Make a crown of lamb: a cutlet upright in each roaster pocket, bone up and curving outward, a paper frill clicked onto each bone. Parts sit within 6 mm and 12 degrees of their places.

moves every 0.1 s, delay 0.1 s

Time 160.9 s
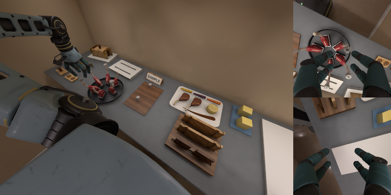C552 R613578246500600500575500566059t519462631i519538631m481537631r481463631e613541171 L411587363500600501401500516043t519530631i519470631m481470631r481529631e406514288 E541552

L580499488e501501509
L587499487e502503516
L589499486e507502524
L589500486
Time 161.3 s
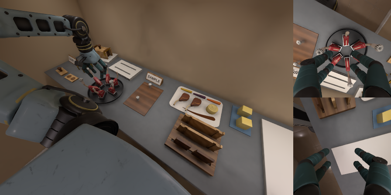C552 R613579246500600500575500566059t519462631i519538631m481537631r481463631e613541171 L437587359499600500401499516043t519530631i519470631m481470631r481529631e407513290 E541552

L590501486
L590503486
L586514487e532501547
L577530488e539502549
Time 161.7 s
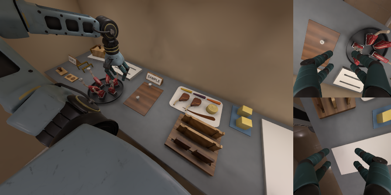C552 R613578246500600500575500566059t519462631i519538631m481537631r481463631e613541171 L467587355498600500401498517043t519530631i519470631m481470631r481529631e413513302 E541552

L560549490
L540564493
L521565496
L508553498
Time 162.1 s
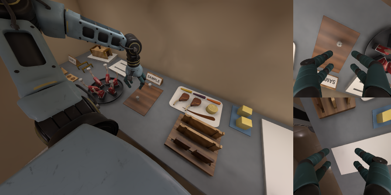C552 R612579246500600500575500566059t519462631i519538631m481537631r481463631e613541171 L486604353498600500401498517043t519530631i519470631m481470631r481529631e425514318 E541552

L502534498
L500517498
hold
L499501499
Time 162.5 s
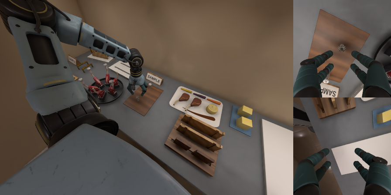C552 R612578246500600500575500566059t519462631i519538631m481537631r481463631e613541171 L488615352500600500401500517043t519530631i519470631m481470631r481529631e430518324 E541552

hold
hold
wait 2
L500506500t500495500i500505500m500505500r500495500
L500514501499499500500
